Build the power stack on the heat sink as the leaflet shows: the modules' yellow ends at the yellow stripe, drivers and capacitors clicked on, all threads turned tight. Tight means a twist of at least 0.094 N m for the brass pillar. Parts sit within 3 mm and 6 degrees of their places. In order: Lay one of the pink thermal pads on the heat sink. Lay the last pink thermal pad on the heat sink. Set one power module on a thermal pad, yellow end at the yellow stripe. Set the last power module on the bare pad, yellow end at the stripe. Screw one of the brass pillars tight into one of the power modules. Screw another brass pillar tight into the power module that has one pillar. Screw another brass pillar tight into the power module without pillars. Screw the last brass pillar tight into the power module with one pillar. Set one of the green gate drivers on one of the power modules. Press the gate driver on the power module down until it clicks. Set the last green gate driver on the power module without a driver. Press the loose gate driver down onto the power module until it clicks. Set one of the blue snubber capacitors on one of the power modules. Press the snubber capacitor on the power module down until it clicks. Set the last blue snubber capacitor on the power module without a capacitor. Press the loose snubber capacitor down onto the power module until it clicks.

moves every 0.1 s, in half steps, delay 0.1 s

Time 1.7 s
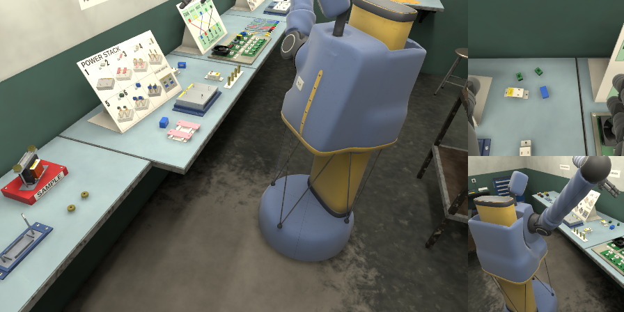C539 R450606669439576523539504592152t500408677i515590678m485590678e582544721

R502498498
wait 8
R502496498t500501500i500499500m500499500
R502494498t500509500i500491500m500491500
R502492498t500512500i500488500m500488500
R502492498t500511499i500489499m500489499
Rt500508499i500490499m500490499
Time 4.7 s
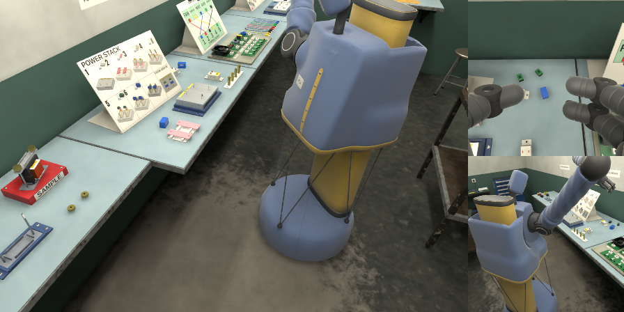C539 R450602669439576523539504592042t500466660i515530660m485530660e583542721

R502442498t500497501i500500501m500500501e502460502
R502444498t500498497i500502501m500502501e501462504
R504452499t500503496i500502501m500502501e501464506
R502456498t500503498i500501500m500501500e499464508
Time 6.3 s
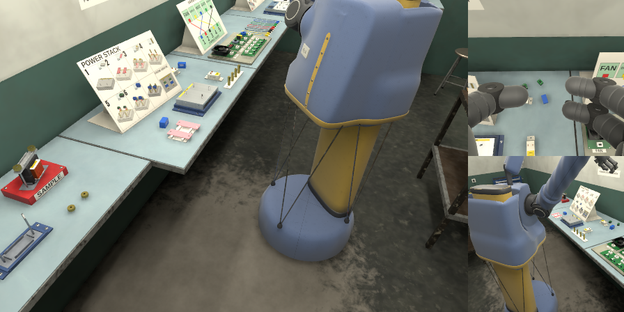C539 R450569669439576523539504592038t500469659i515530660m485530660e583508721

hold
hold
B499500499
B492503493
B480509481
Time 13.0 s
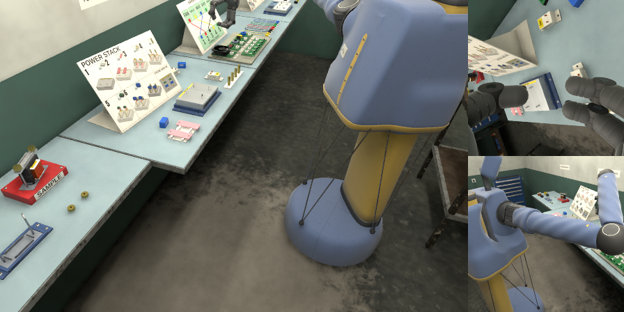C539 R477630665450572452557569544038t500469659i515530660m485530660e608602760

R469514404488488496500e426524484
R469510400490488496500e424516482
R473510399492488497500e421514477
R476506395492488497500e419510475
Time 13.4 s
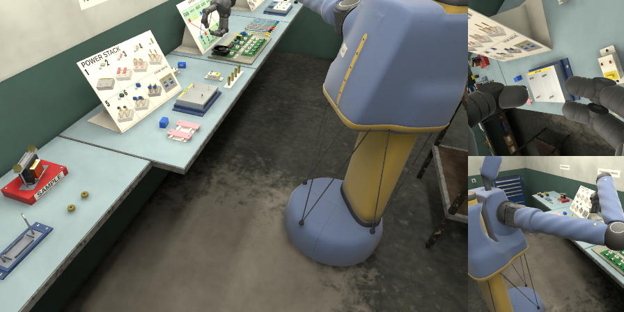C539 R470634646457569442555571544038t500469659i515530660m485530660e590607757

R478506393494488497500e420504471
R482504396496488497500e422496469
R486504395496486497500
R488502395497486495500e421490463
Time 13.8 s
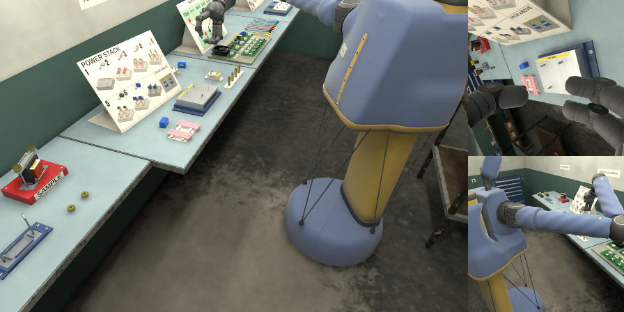C539 R465636624464568436553571546038t500469659i515530660m485530660e572608750

R492502397499488496500e427478460
R494498398500488498500e428476458
R497500400502488498500e428478454
R499500403502488498500e433468453
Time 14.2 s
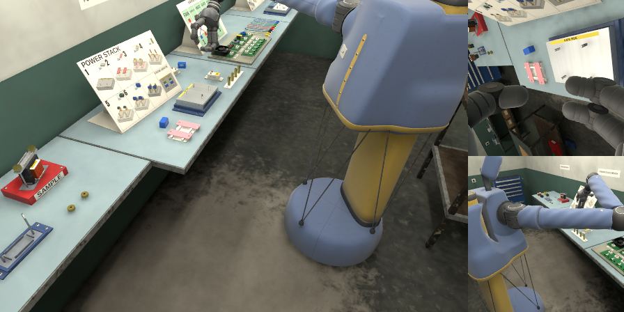C539 R462637602473568432551570550038t500469659i515530660m485530660e554605741

R503502405504488499500e435466451
R506500408506490499500e437462450
R508502412506490499500e440462444
R509502416508490499500e444456445
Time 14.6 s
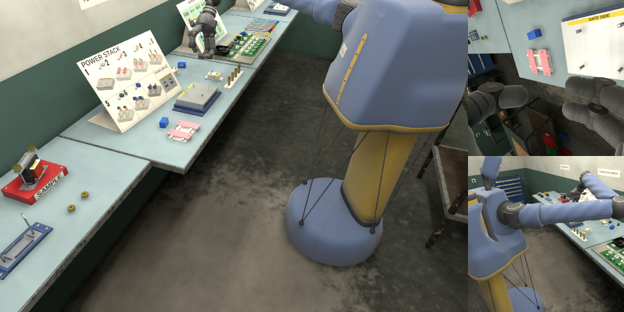C539 R462638585479570432547568556038t500469659i515530660m485530660e539597730

R508504420508490499500e448456445
R510502425508492501500e454450444
R511504429510492502500e458448445
R510504435510492502500e461446441
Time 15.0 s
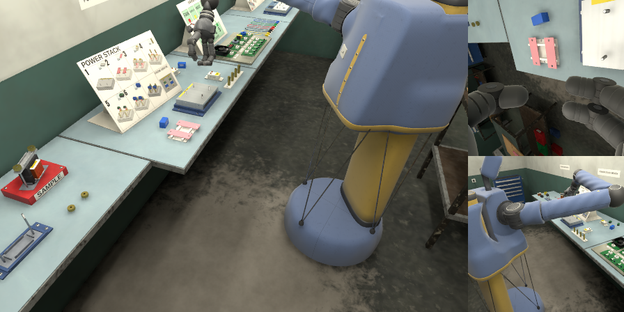C539 R464640566484575435543564564038t500469659i515530660m485530660e527587717

R510506439512494502500e465444442
R509506445512494502500e470444445
R510508449512494502500e473444441
R509508453512496504500e477446442
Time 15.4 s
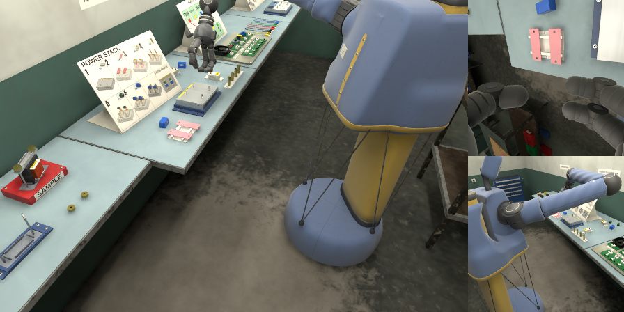C539 R465641553487580441539559571038t500469659i515530660m485530660e520574704

R509508457514496504500e479444440
R506508462514496504500e483446441
R505506466514498504500e487444441
R503508470514498504500e491444444
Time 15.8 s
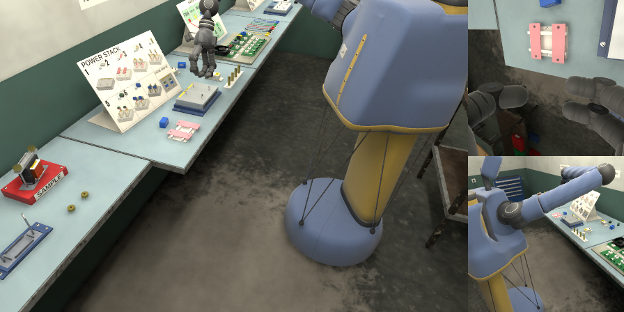C539 R466644545487584448536553577038t500469659i515530660m485530660e515562691

R502506474513498506500e495444444
R499504478513498506500e498446447
R499504484513500506500e500448449
R498504486513500506500e502450450
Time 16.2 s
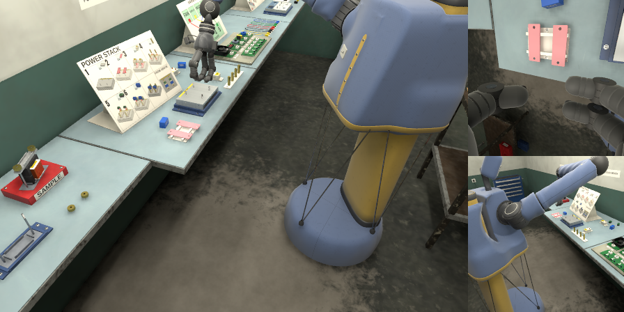C539 R466646540485588455533548582038t500469659i515530660m485530660e514549679

R498504488511500506500e504452450
R496502489511500506500e505454452
R495500493511500506500e507458455
R493500495511500506500e507460455
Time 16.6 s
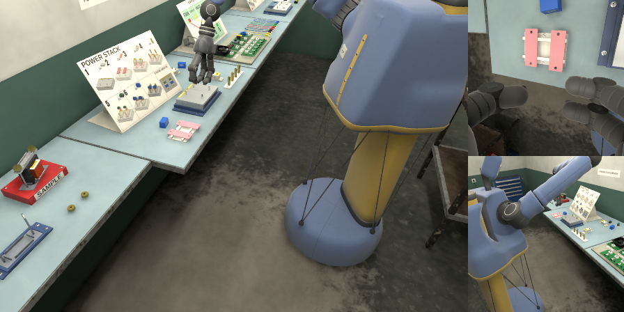C539 R465647537481591463531541586038t500469659i515530660m485530660e515539669

R492500497511502506500e509462457
R492498499511502506500e509464459
R494498501511502506500e510466461
R492496501509502507500e512468463
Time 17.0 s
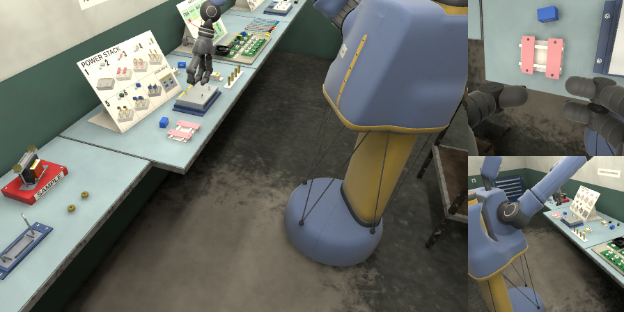C539 R463648537478593470530536588038t500469659i515530660m485530660e517530659

R492496501509502507500e512470465
R492494501507502505500e509474469
R494494501507500505500e509478471
R493494503507500505500e510480473
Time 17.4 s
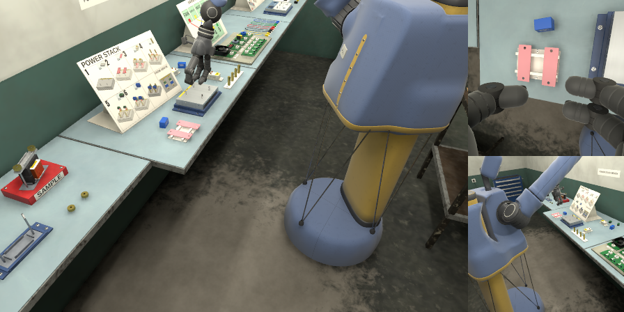C539 R460647538473593476530531590038t500469659i515530660m485530660e520523652

R493494503507502505500
R493494503505502505500e508484477
R493494503506502503500
R495494503506502503500e505486481
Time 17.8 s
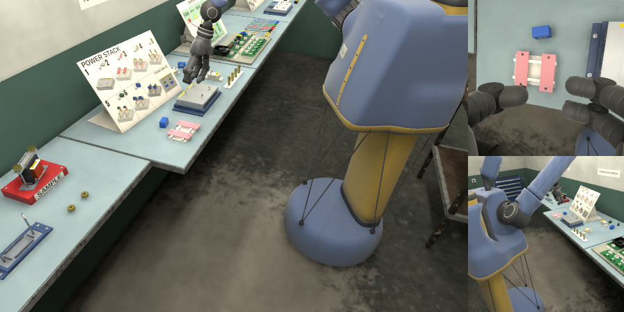C539 R458647539470593481530528591038t500469659i515530660m485530660e522518647

R496494501e504490485
R498496502504500503500e504492488
R498496502e501496492
R500496500502500502500
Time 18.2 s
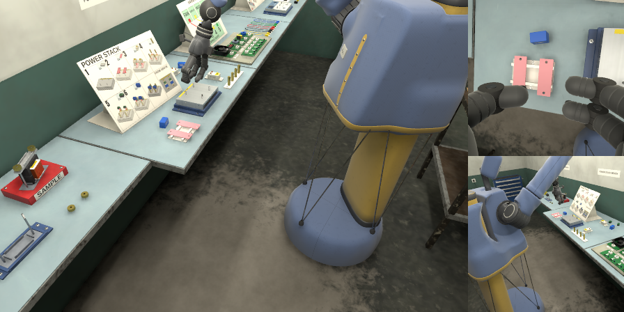C539 R457646540468594484530526592038t500469659i515530660m485530660e524515643

R500496498
hold
hold
R503500496
R501512492503500496500e478528499
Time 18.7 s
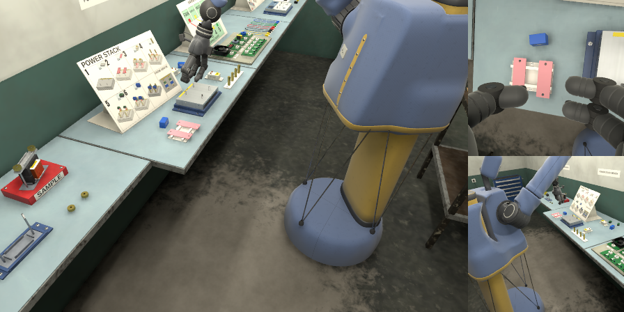C539 R457646540468593484530526592038t500469659i515530660m485530660e524514642

R498532486506500491500e457550489
R494558475511502480500e445560453
R488578462515502468500e441562412
R487586451518500462500
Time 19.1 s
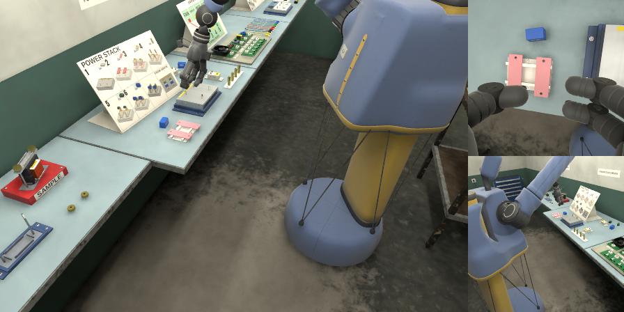C539 R456652538475596488532520593038t500469659i515530660m485530660e517522638

R489582454517500466500
R494564471512500478500
R500542488506500489500
R502518498503500496500
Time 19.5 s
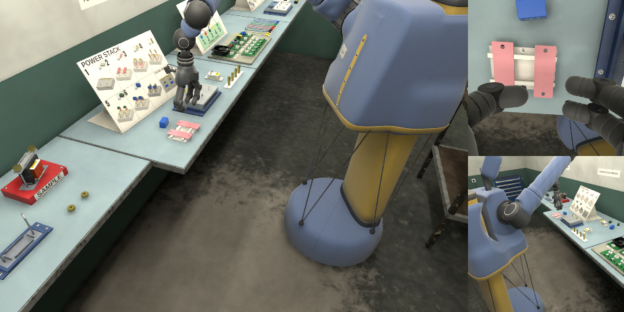C539 R454670530498600499535501594038t500469659i515530660m485530660e508535617

hold
hold
R503498496
hold
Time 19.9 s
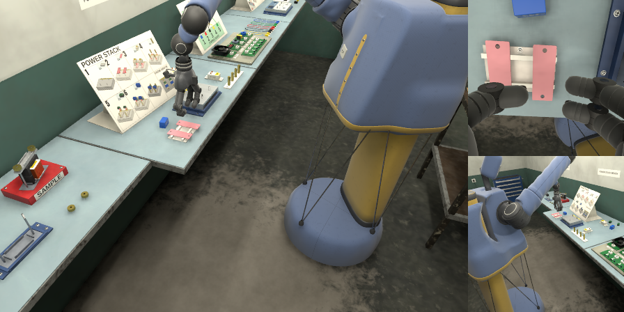C539 R454672530500600500534500594038t500469659i515530660m485530660e507536615

R502506498
R502522498
R503540496e473550506
R503548496e468560509
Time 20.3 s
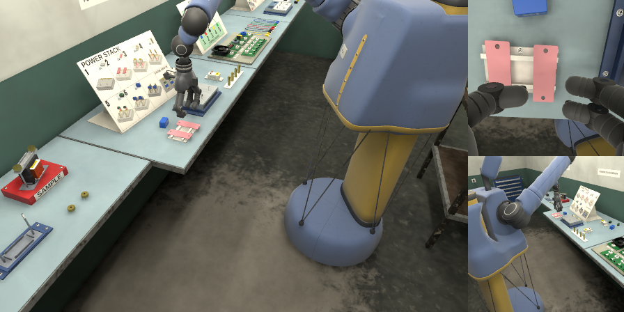C539 R454675529500600500534500594038t500469659i515530660m485530660e506538615

R502548498500498500500
R502542498
R503534496
R502526498
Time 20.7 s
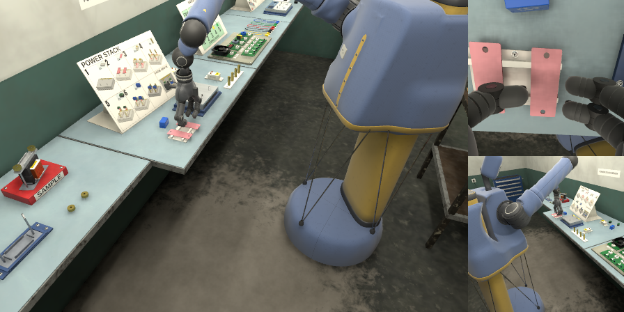C539 R454685529500600500534500594038t500469659i515530660m485530660e501547616

R502518498
hold
hold
hold
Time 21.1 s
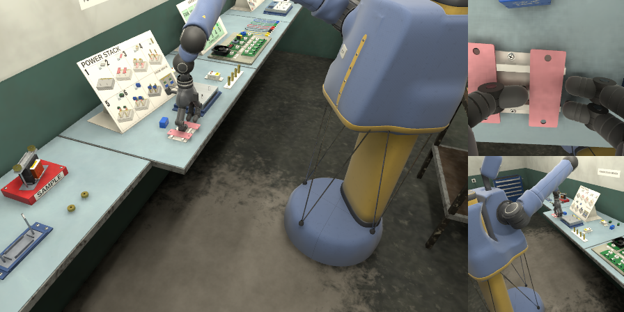C539 R454689529500600500534500594038t500469659i515530660m485530660e500550615

R502498500
hold
hold
R502498500
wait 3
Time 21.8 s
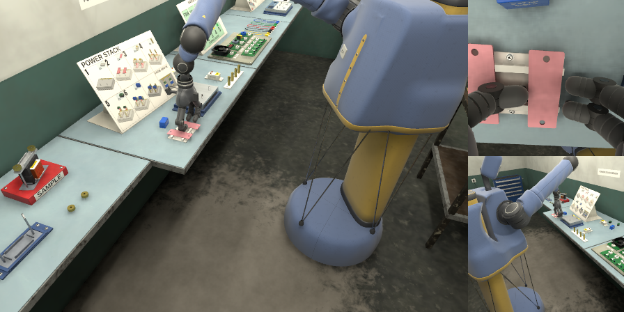C539 R454689529500600500534500594038t500469659i515530660m485530660e500550615

Rt500505500i500495500m500495500
hold
Ri500495500m500495500
Rt500503500i500495500m500495500
Rt500499500i500499500m500499500
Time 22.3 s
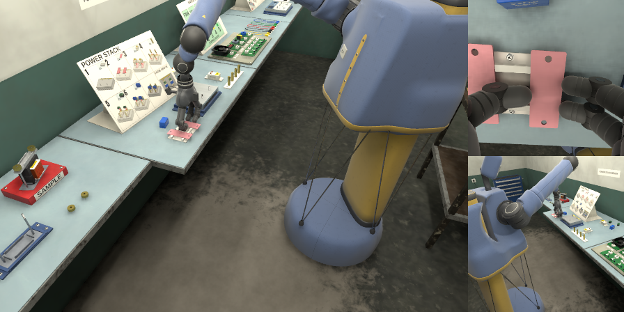C539 R454689529500600500534500594030t500473659i515525660m485525660e500550615

Rt500501498i500499499m500499499
R502490500
R502470502t500503499i500498499m500497499
R503444521497500504500i500497500
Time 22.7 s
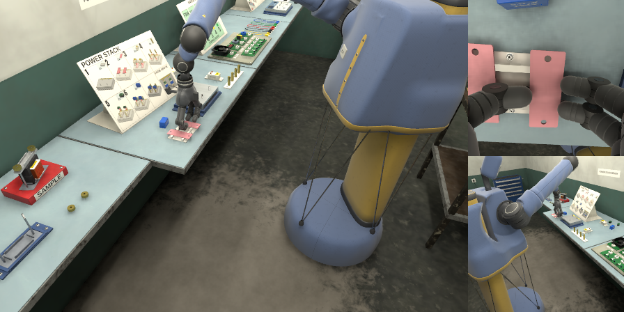C539 R454689529500600500534500594028t500474658i515524660m485524660e500550616

R506426550497500508500
R508422580496500510500
R507430598497500506500e533452600
R507444608i500498499e535460601
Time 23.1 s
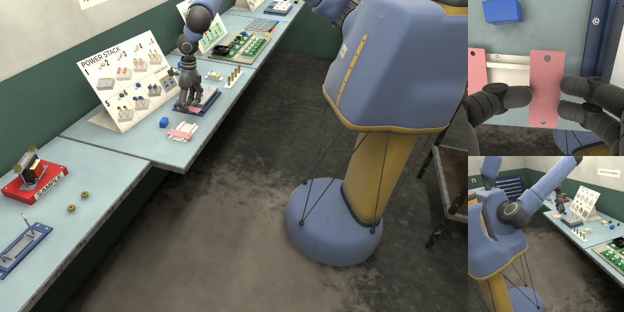C539 R455674542494600498533504594028t500474658i515524660m485524660e505540629

R507456612e533470596
R505474610503502496500e517502596
R505494600506502491500e500534587
R505516574506500489500e483560566
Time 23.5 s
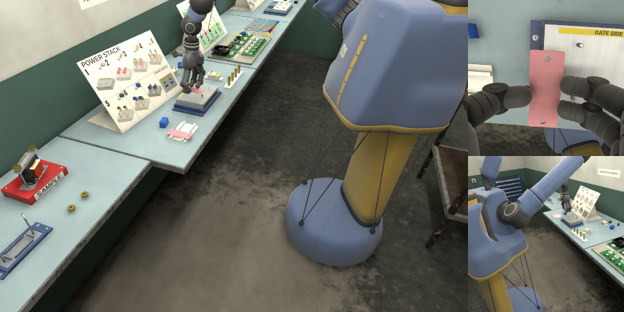C539 R456667565495600498534504594027t500474658i515523660m485524660e512534651

R502530539e478558537
R502528511
R504512499
R505500497
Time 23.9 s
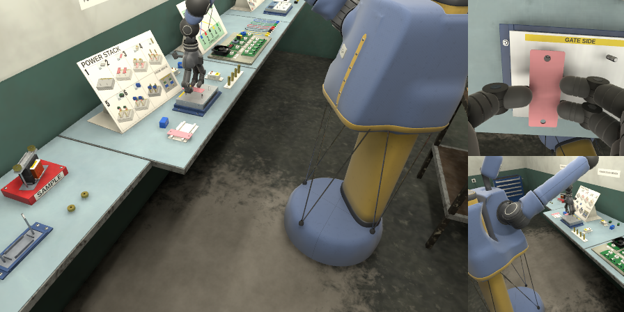C539 R456672573500600500534500594027t500474658i515523660m485524660e509543661

hold
hold
R500500500502500498500
R502502500504500499500
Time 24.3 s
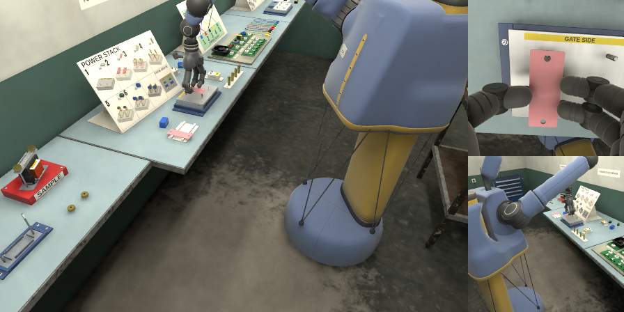C539 R456672573500600500534500594027t500474658i515523660m485524660e509544660

R502506500
R502508500502500500500
R502508500
R502508498
